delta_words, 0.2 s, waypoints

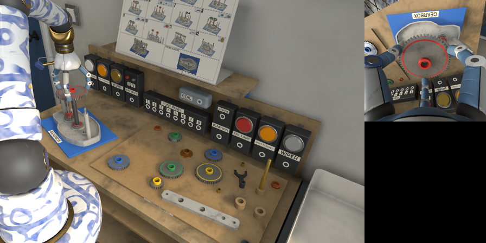R -376 499 933, 0 100 0, -14 0 99, 99, tips 0 -59 147, 49 28 146, -49 28 147. Base. Camera 685, 4 55 84, 100 -7 0

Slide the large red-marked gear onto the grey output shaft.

R down 3 tipaway 0 close 15t500523498i470485495m530483495 B500500499
